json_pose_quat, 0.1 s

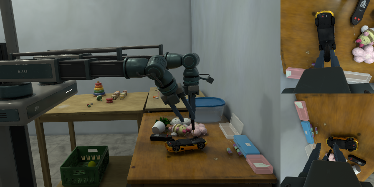R 757 -239 944, 44 33 -83, -90 14 -42, 34. L 792 -106 905, 1 -1 -100, -22 98 -1, 14. Camera 673 -1139 1227, -9 97 -20, 99 8 -6
{"right": {"position": [0.757, -0.239, 0.944], "rotation": [0.287, -0.654, 0.699, -0.032], "gripper": 0.034}, "left": {"position": [0.792, -0.106, 0.905], "rotation": [0.003, -0.109, 0.994, -0.003], "gripper": 0.014}}

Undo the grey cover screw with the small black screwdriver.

{"left": {"position": [0.791, -0.108, 0.904], "gripper": 0.000}}
